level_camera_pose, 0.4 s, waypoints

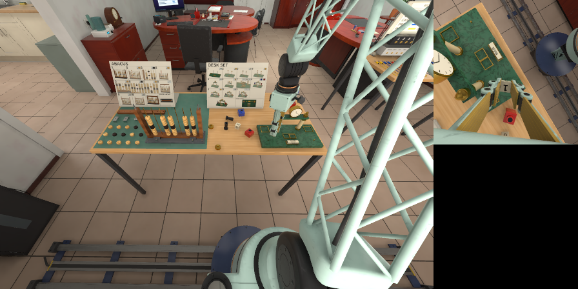R 328 586 565, 9 99 -9, -64 -1 -77, 28. Base. Camera 1447, 0 79 62, 100 0 0
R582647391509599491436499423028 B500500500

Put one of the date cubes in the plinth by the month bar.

R603646394505599487407500463019
